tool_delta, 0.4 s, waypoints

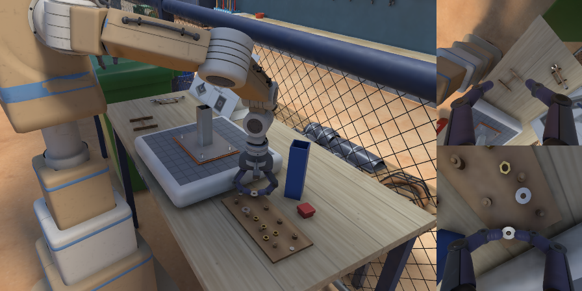R 99 583 732, 0 100 0, -99 0 13, 17, tips 0 -18 130, 0 15 130. L -431 347 1263, 0 100 0, 31 0 95, 57, tips 0 37 146, 0 -36 146. Base. Camera 599, 0 50 87, 100 1 0

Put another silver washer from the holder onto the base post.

R500500498500500500485t500504498i500496498 L500500500t500500500i500500500 B500500500
